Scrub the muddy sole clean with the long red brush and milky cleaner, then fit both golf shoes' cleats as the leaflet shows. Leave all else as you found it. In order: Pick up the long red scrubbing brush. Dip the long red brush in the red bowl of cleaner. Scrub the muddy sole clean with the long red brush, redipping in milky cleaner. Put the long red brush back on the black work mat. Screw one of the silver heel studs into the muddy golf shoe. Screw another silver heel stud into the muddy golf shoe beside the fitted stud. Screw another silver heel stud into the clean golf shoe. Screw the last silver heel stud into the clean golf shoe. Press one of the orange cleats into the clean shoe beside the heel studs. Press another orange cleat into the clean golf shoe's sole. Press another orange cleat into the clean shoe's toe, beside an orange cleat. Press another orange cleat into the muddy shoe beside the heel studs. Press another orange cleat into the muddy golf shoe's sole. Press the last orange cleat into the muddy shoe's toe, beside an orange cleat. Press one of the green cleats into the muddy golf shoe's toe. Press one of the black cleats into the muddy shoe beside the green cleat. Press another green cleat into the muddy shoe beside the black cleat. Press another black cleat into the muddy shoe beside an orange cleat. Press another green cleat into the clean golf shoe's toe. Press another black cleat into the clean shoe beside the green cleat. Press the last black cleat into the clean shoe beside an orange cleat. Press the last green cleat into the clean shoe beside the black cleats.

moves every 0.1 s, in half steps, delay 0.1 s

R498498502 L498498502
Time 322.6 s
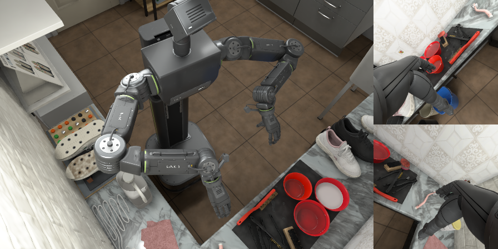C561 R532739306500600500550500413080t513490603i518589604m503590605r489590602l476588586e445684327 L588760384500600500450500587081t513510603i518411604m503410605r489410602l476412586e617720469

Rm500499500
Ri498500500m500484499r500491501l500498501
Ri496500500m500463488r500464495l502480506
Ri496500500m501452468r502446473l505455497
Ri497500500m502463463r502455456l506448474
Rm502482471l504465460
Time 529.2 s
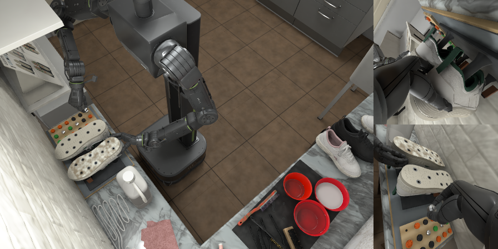C561 R381764416502600501490501401006t513526604i513552606m506537553r492534547l482535543e356702508 L415787378425493434566500425066t513506604i517430606m504426606r490425602l477427592e523746404

R576486385500458496500m500501499r500501500e485518366 Lm500515497l499502501
R580498381500458498500e495516356
R582502381500458498500
R582504381500458498500
R582504381500460496500r499501499 Ll501501500
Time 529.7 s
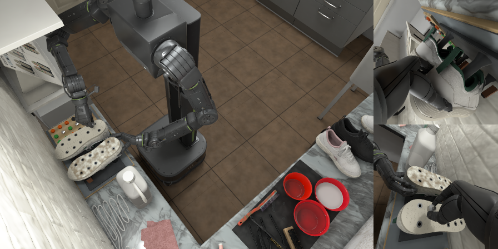C561 R397763392504600504521503402006t513526604i513552606m506538552r492535547l482535543e355706478 L415787378425493434566500425066t513506604i517430606m503426605r490425602l476427592e523746404

R580504383500460496500
R570502397498466498500
R555500418498472498500
R534500451
R517500477
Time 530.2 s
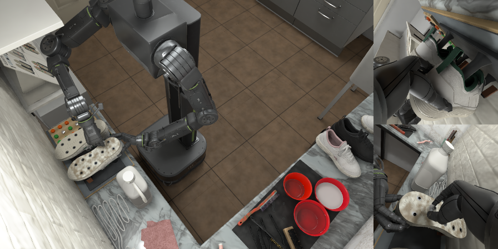C561 R410764372505600505543503410006t513526604i513552606m506538552r491536547l482535543e363706455 L415787378425493434566500425066t512506604i517430606m503426605r490425602l477427592e523746404

R506500494498498500500
hold
hold
hold
hold
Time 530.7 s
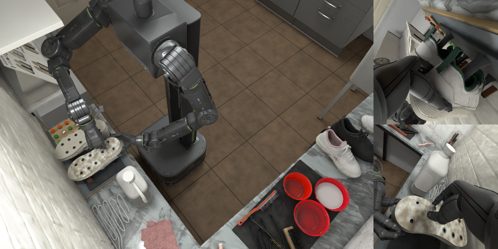C561 R411764371505600505544502410006t513526604i513552606m506538552r491536547l482535543e363706454 L415787378425493434566500425066t512506604i517430606m503426605r490425602l477427592e523746404

hold
R498498504
hold
Lt498466501l500502500
hold
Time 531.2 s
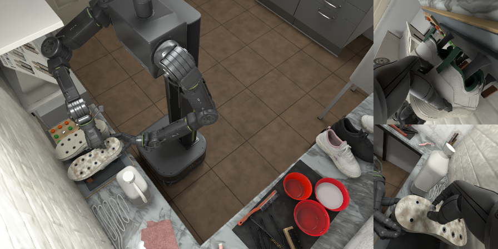C561 R410764371505600505544502410006t513526604i513552606m506538552r491536547l482535543e363706454 L415787378425493434566500425066t512506604i517430606m503426605r490425602l477427592e523746404

hold
R524510501
R544520502502500500500 Ll500503501
R552532502
R542536502e521520483
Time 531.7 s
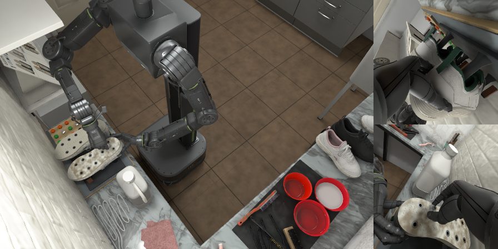C561 R416767371505600505544503410006t513526604i513552606m506538552r491536547l482535543e365709452 L415787378425493434566500425066t513506604i517430606m503426605r490425602l477428592e523746404

R522532503
R510522504
hold
hold
hold
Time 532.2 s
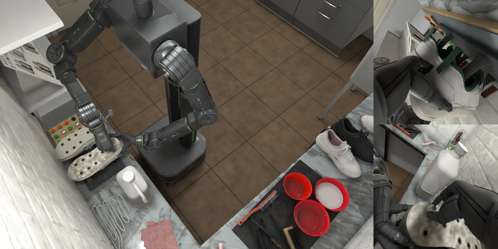C561 R418771371505600505544503410006t513526604i513552606m506538552r491536547l482535543e367711451 L415787378425493434566500425066t513506604i517430606m503426605r490425602l477428592e523746404

Rt501506498i501494498m500500501r500500501l500500501
Rt500496500i500504500m500500502
Rt498495500i501505500r500499502l500499502
Rt494497500i505503500m500500502r500499502 Lt497467501l501502500
Rt490501500i510499500m500500502l501499502
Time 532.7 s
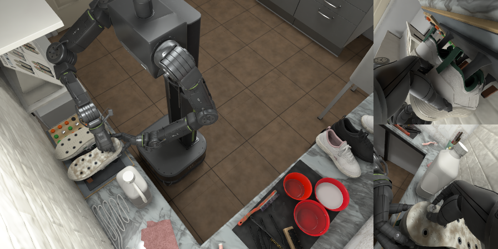C561 R418771371505600506544503410012t511522604i514556606m506538554r491535549l481534544e367711451 L415787378425493434566500425066t513506604i517430606m503426605r490425602l477428592e523746404

Rt488505500i511495500r500500502
Rt492507500i508494500m500500502
Rt499509500i501492499l500500501
Rt507512499i496488497
Rt510513498i493486496
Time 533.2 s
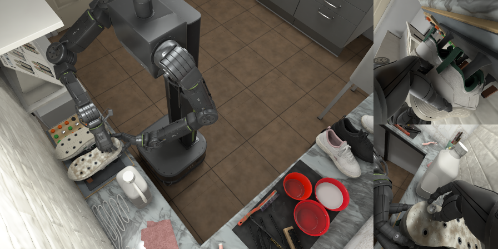C561 R418771371505600506544503410000t502530604i524548605m506538557r491535551l482534546e367711451 L415787378425493434566500425066t512506604i517430606m503426605r490425602l477428592e523746404

Rt511508499i494490497r500500501
Ri495491497
Rt511508498m500500501l501500501
Rt511509497i496490496
Rt511510496i495490495
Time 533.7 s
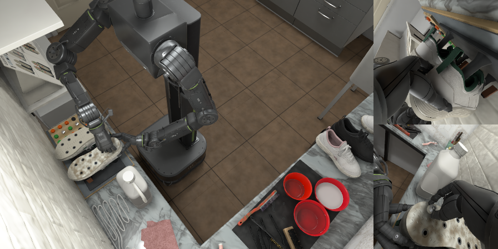C561 R418771371505600505544503410002t505529605i521549606m506538557r491535552l482534547e367711451 L415787378425493434566500425066t512506604i517430606m503426605r490425602l477428592e523746404

Ri495489495
Rt511512496i496488495
hold
Rt508514495 Lt498468502l500503501
Rt504499500i498502500
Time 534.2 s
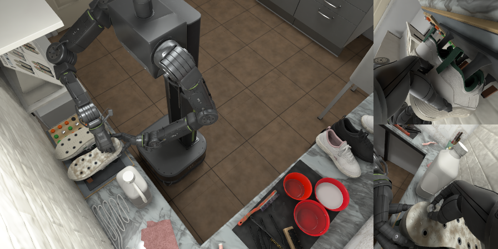C561 R418771371505600505544503410006t512526605i515552606m506538558r491535552l482534547e367711451 L415787378425493434566500425066t512506604i517430606m503426605r490425602l477427592e523746404

Rt503496500i498505500
hold
Rt497497500i502503500
Rt491500500i508500500
Rt487504500i512496500
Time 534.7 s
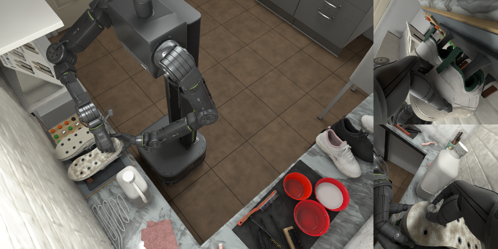C561 R418771371505600506544503410013t511522605i516557606m506538558r491535552l482534547e367711451 L415787378425493434566500425066t512507604i517430606m503426605r490425602l477428592e523746404

Rt488506499i511494499
Rt495508499i504493499
Rt503511499i497490498
Rt509513498i493487496
Rt512508499i495490497
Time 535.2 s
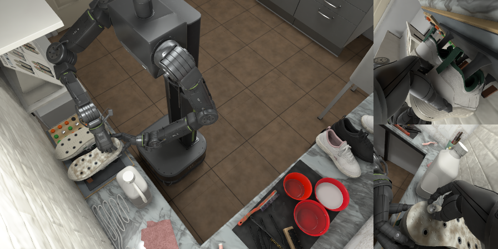C561 R418771371505600506544503410000t502531604i523548605m506538558r491535552l482534547e367711451 L415787378425493434566500425066t512507604i517430606m503426605r490425602l477428592e523746404

Rt511507499i495491497
hold
Rt511509498i495490496
Rt510510497i495489496
Rt510511496i495489495
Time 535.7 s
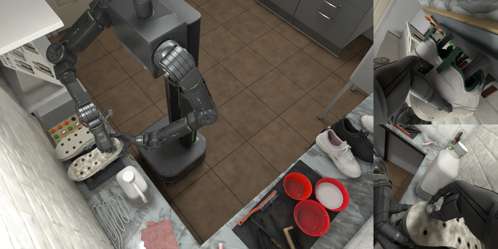C561 R418771371505600505544503410003t506528605i520550606m506538558r491535552l482534547e367711451 L415787378425493434566500425066t512507604i517430606m503426605r490425602l477428592e523746404

Rt510512495i496488495
R500500502i497487495
Rt508514495
Rt504500500i498500500
Rt502497500i499503500
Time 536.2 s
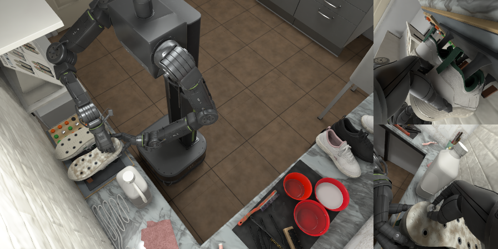C561 R418771371505600505544503410007t513526605i513552606m506538558r491535552l482534547e367711451 L415787378425493434566500425066t512507604i517430606m503426605r490425602l477428592e523746404

Rt502496500i500505500
Rt499497500i501503500
Rt493499500i506501500
Rt488502500i510498500
Rt487505500i512495500
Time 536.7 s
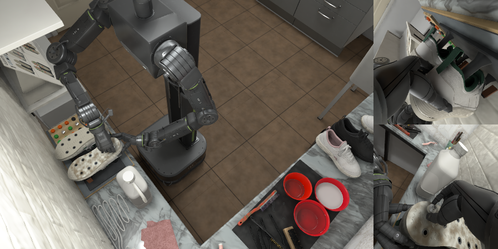C561 R418771371505600506544503410012t508522605i518556606m506538558r491535552l482534547e367711451 L415787378425493434566500425066t512507604i517430606m503426605r490425602l477428592e523746404

Rt492507499i507494499
Rt501510499i501491498
Rt508513498i495487497
Rt511513498i494487496 Lt499467502l500502500
Rt511508499i495490497
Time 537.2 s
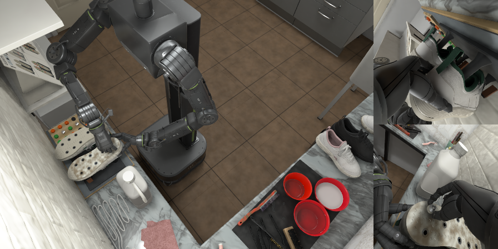C561 R418771371505600505544503410000t503531604i523548605m506538558r491535552l482534547e367711451 L415787378425493434566500425066t512507604i517430606m503426605r490425602l477428592e523746404

Ri495491497
Rt511508498i495491496
Rt511509497i494490496
Rt511510496
Rt511511496i495489495
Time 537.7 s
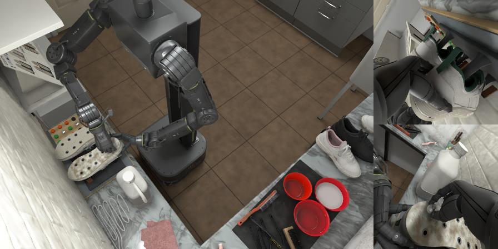C561 R418771371505600505544503410004t507527605i519550606m506538558r491535552l482534547e367711451 L415787378425493434566500425066t512507604i517430606m503426605r490425602l477428592e523746404

Rt510513495i496488495
Rt509514495
hold
Rt503499500i499502500
Rt502496500i500505500 Ll501503501
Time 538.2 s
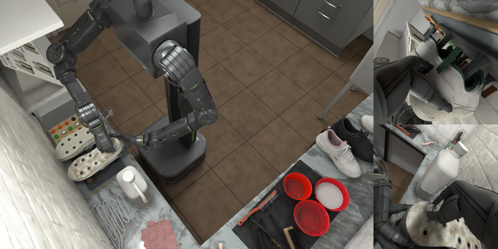C561 R418771371505600505544503410007t513526605i513553606m506538558r491535552l482534547e367711451 L415787378425493434566500425066t512507604i517430606m503426605r490425602l477428592e523746404

Rt501495500
Rt496497500i504502500
Rt490501500i509499500
Rt487505500i512495500 Ll500502500
Rt490507500i510494500
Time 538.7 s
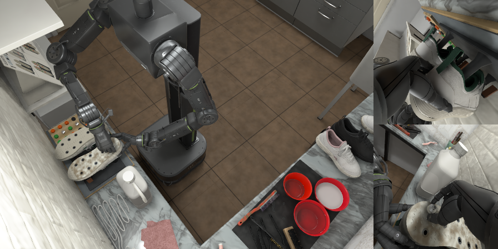C561 R418771371505600506544503410011t506523605i521555606m506538558r491535552l482534547e367711451 L415787378425493434566500425066t512507604i517430606m503426605r490425602l477428592e523746404

Rt497508499i503492499
Rt505511499i496489498
Rt510513498i493487496
Rt511508499i494490497
hold
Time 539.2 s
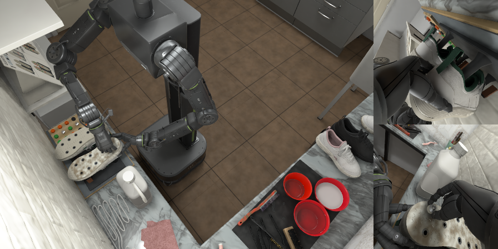C561 R418771371505600506544503410000t503530605i522548606m506538558r491535552l482534547e367711451 L415787378425493434566500425066t512507604i517430606m503426605r490425602l477428592e523746404

Rt511508498
Rt511509497i496490495
Rt511510496i495489495
Rt511511496i495489495
Ri495488495
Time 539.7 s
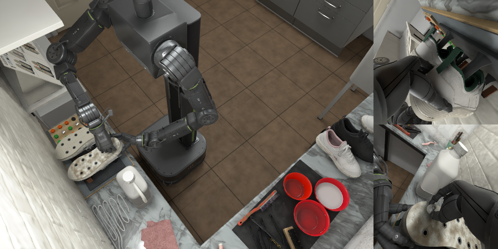C561 R418771371505600505544503410005t508527605i518551606m506538558r491535552l482534547e367711451 L415787378425493434566500425066t512507604i517430606m503426605r490425602l477428592e523746404

Rt509513495
hold
Rt503500500i499501500
Rt501497500i499504500
Rt501496500i499505500
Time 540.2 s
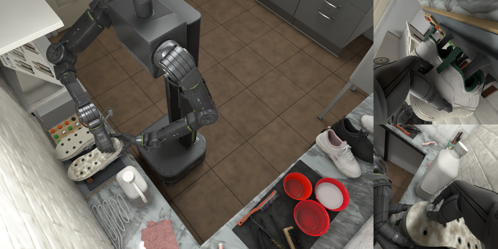C561 R418771371505600505544503410009t514525605i513554606m506538558r491535552l482534547e367711451 L415787378425493434566500425066t512507604i517430606m503426605r490425602l477428592e523746404

Rt498497500i502503500
Rt492499500i507501500
Rt487503500i511497500
Rt487506500i511494500
R502500502t494507499i506493499
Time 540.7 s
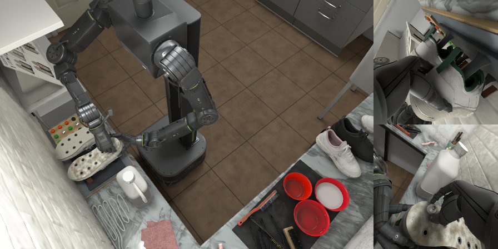C561 R418771371505600506544503410009t502524605i523554606m506538558r491535552l482534547e367711451 L415787378425493434566500425066t512507604i517430606m503426605r490425602l477428592e523746404

Rt503510499i499490498
Rt509513498i494487496 Lt500467502l500503501
Rt510512498i493487496
Rt511508499i495491497
hold
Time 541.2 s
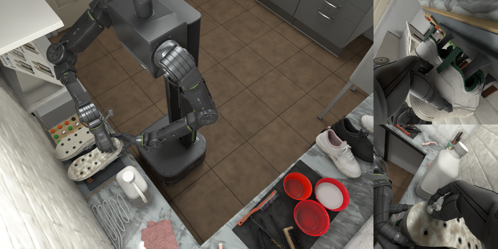C561 R419771371505600505544503410000t503530604i522548606m506538558r491535552l482534547e367711451 L415787378425493434566500425066t513507604i517430606m503426605r490425602l477428592e523746404

Rt512508498i496491496
Rt511510497i495490496
Rt511511496
Rt511512495i496489495
Ri497488495 Ll501502500
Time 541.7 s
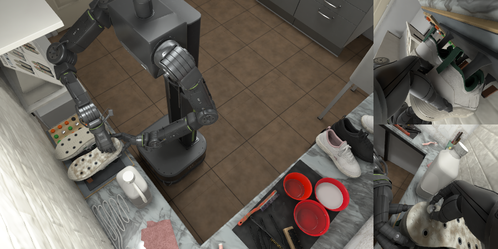C561 R419771371505600505544503410005t508527605i517551606m506538558r491535552l482534547e367711451 L415787378425493434566500425066t513507604i517430606m503426605r490425602l477428592e523746404

Rt509514495
Ri499487496
Rt503498500i498502500
Rt503495500i499505500
Rt500496500
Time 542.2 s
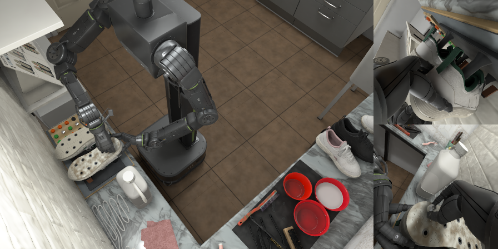C561 R419771371505600505544503410009t514524605i513554606m506538558r491535552l482534547e367711451 L415787378425493434566500425066t513507604i517430606m503426605r490425602l477428592e523746404

Rt495498500i505502500
Rt489502500i510499500
Rt487505500i512495500
Rt491507500i509494500
Rt499509499i502492499
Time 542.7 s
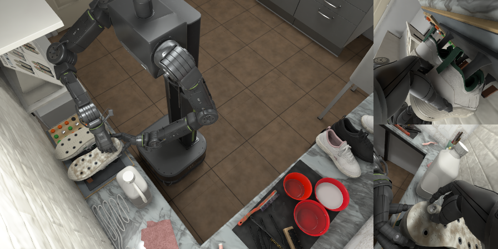C561 R419771371505600506544503410007t501525605i525553606m506538558r491535552l482534547e367711451 L415787378425493434566500425066t513507604i517430606m503426605r490425602l477428592e523746404

Rt507512498i496488497
Rt510513498i493486496
Rt511508499i495490497
Ri495491497
Rt511508498i495491496
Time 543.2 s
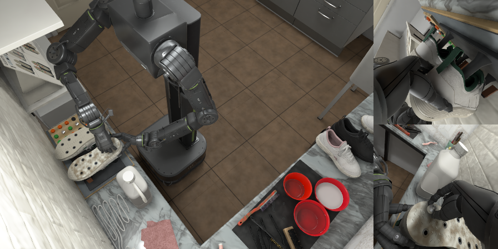C561 R418771371505600505544503410001t504530605i523548606m506538558r491535552l482534547e367711451 L415787378425493434566500425066t513507604i517430606m503426605r490425602l477428592e523746404

Rt511509497
Rt511510496i495490495
Rt511511496i495489495
Rt510512496
Rt510513496i497488496
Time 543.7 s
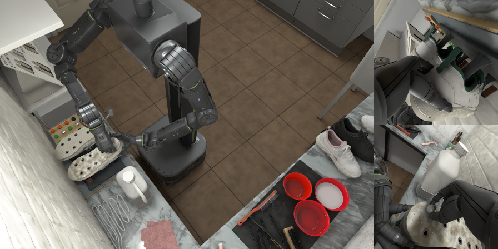C561 R419771371505600505544503410006t509526605i516551606m506538558r491535552l482534547e367711451 L415787378425493434566500425066t513507604i517430606m503426605r490425602l477428592e523746404

hold
Rt504499500i498501500
Rt502496500i498504500
Rt501496499i499505499
Rt497497499i503503499
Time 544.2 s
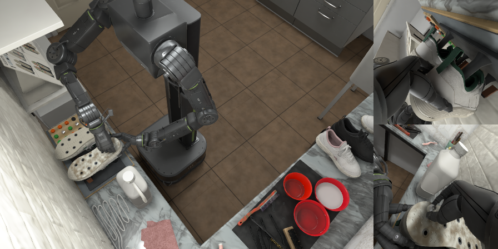C561 R419771371505600506544503410011t514523605i513555606m506538558r491535552l482534547e367711451 L415787378425493434566500425066t513507604i517430606m503426605r490425602l477428592e523746404

Rt491500500i508500500 Lt498467502i500517498l500503501
Rt487504500i512496500
Rt488506500i511494500
Rt495508500i504493500
Rt504511499i498490498
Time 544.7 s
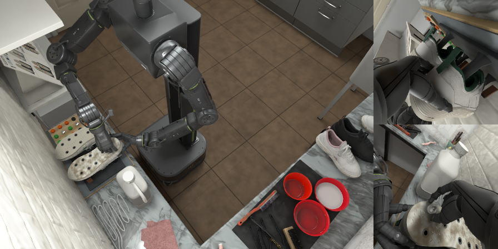C561 R419771371505600506544503410005t500527604i526551606m506538558r491535552l482534547e367711451 L415787378425493434566500425066t513507604i518430606m503426605r490425602l477428592e523746404

Rt510513498i493487496
Rt512509499i494490497
hold
Rt511508498
R500500502i496490496
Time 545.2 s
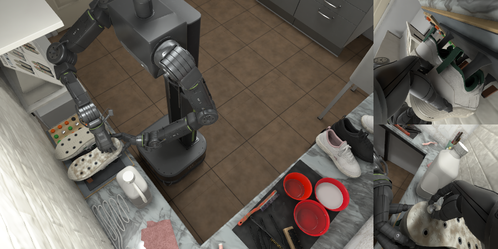C561 R419771371505600505544503410002t505529605i522549606m506538558r491535552l482534547e367711451 L415787378425493434566500425066t513507604i518430606m503426605r490425602l477428592e523746404

Rt510510496i495490495
Rt511511496i495489495
hold
Rt510513496i497488496
Rt508514495
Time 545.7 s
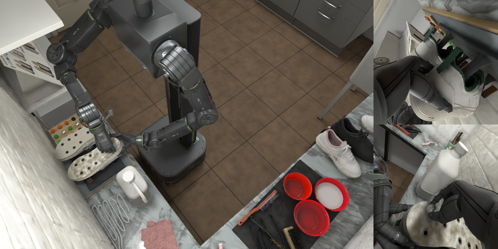C561 R418771371505600505544503410006t510526605i516551606m506538558r491535552l482534547e367711451 L415787378425493434566500425066t513507604i518430606m504426605r490425602l477428592e523746404

Rt504500500i497501500
Rt502497500i498503500
Rt502495500i499505500
Rt499496499i501503499
Rt494499499i506501499
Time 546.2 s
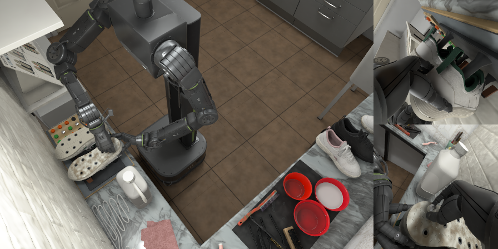C561 R418771371505600506544503410012t514522605i513556606m506538558r491535552l482534547e367711451 L415787378425493434566500425066t513507604i518430606m504426605r490425602l477428592e523746404

Rt488503500i510498500
Rt487506500i512495500
Rt492507500i508494500
Rt501509500i501491499 Ll501502500
Rt508512499i495487497
